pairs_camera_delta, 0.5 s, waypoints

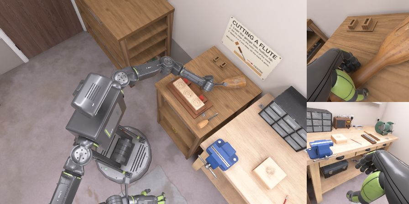R 10 431 1047, 35 4 94, 92 17 -35, 56, tips 15 11 125, 21 82 125, 4 82 125, -12 82 122, -27 85 109. L 411 -117 1593, 24 41 88, -8 91 -40, 54, tips 15 -12 124, 21 -81 126, 4 -81 125, -13 -81 122, -28 -84 109. Base. Camera 2278, -2 -42 -91

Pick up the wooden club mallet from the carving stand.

R: position x=+0 y=+0 z=+0 grip=-1 thumb thumb_x=+0 thumb_y=+0 thumb_z=+0 index index_x=+0 index_y=+0 index_z=+0 middle middle_x=+0 middle_y=+0 middle_z=+0 ring ring_x=+0 ring_y=+0 ring_z=+0 little little_x=+0 little_y=+0 little_z=+0 | L: position x=-6 y=-21 z=-64 rotation rx=+0.4 ry=+1.3 rz=+2.9 index index_x=+0 index_y=+0 index_z=+0 middle middle_x=+0 middle_y=-1 middle_z=+0 ring ring_x=+0 ring_y=+0 ring_z=+0 little little_x=+0 little_y=+0 little_z=+0 | base forward=+0 left=+0 turn_left=+0.0
